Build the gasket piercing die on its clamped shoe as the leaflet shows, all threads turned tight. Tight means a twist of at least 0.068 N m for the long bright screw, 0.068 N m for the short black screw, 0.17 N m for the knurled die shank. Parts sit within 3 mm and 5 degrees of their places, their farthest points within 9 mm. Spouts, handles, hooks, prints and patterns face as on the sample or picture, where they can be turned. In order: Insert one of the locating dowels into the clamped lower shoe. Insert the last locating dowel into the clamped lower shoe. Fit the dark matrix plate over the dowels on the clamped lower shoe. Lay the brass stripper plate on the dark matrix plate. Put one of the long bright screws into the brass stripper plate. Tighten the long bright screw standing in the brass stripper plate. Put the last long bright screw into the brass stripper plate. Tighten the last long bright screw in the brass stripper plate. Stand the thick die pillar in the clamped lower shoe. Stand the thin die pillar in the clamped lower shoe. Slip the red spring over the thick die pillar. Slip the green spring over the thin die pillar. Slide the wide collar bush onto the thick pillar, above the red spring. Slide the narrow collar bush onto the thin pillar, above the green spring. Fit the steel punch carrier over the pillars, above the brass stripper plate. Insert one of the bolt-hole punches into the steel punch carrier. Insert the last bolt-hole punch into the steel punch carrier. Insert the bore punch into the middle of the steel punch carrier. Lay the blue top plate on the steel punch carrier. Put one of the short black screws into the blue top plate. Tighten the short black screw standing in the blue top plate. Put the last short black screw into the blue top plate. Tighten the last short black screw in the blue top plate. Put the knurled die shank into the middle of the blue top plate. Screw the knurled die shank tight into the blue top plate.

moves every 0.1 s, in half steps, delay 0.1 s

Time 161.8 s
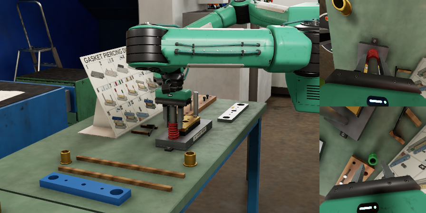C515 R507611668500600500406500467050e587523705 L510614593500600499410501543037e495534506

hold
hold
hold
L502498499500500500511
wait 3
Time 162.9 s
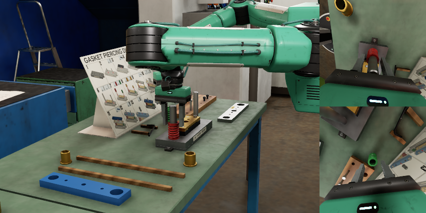C515 R507614668500600500406500467050e587524705 L510611593501600499410501543048e495533506

R503536501 L503410498
R503526501 L503402498
R502514499498500501460 L507420486e509456484
R502504499498500501460 L514466457e509480460
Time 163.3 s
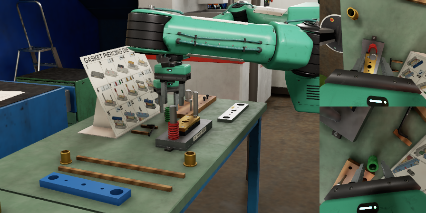C515 R507621668500600500406500467050e586529704 L510594593500600499410501543048e496524503

R502498499500500500462 L521510431e509508438
L522538422
L523550424
L523554427500500500500
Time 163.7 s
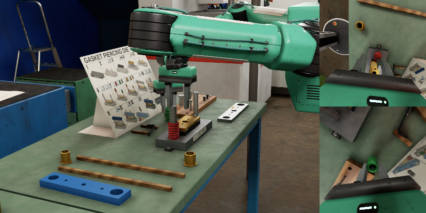C515 R507622668500600500406500467031e586529704 L514593581500600499410501543048e499523491

L524554428
L524558428
L520554433
L517546443
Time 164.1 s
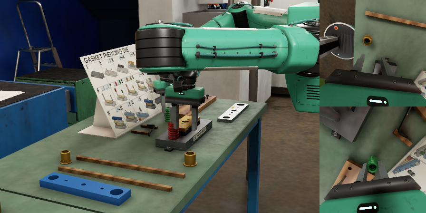C515 R507622668500600500406500467031e586529704 L519608562501600499410501543048e503531475

L514536457e516514467
L511524473
L507512486
hold
